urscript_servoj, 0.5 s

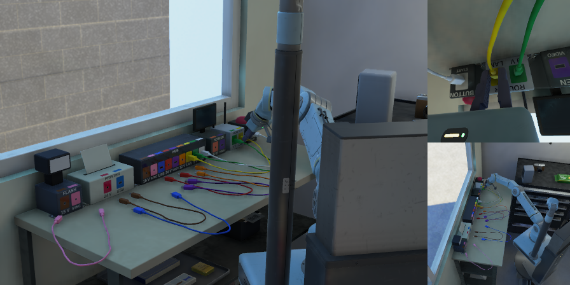R joints 11 68 28 39 -18 59 -61, 851 39 44, 43 36 -83, -66 75 -1, 14. Torso joints 403. Base. Camera -1134 526 651, 94 -17 -29, -18 -98 1
servoj([0.1835, 1.1786, 0.4853, 0.6780, -0.3219, 1.0288, -1.0669])
rq_move(205)
set_torso([0.403])
set_base([0.000, 0.000, 0.0000])

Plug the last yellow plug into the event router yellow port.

servoj([0.1982, 1.1745, 0.5044, 0.6993, -0.3075, 1.0078, -1.0831])
rq_move(151)
set_base([0.000, 0.000, 0.0003])
